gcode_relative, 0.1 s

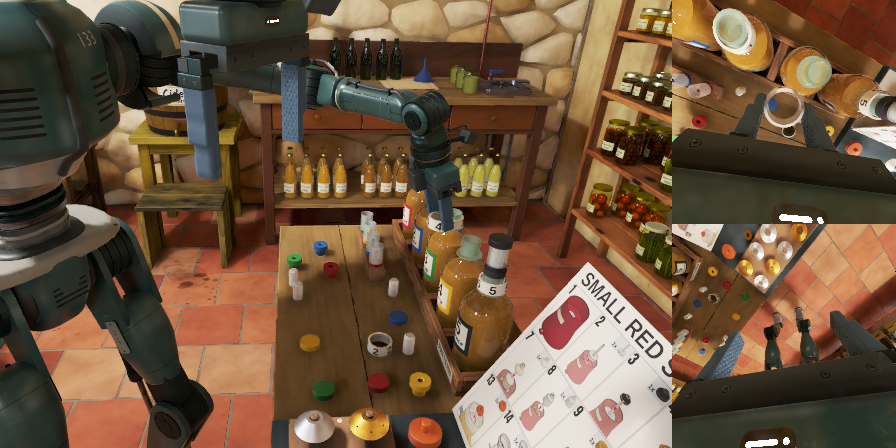R 526 -69 508, 0 0 -100, 0 -100 0, 110. L 556 426 239, 17 19 -97, 73 -68 0, 45. Base. Camera 813 -419 655, -44 77 -45, 86 51 3

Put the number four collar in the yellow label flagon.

T2 G91 G1 X16.0 Y2.7 Z3.0 A0.2 B0.0 C1.7 S43.4
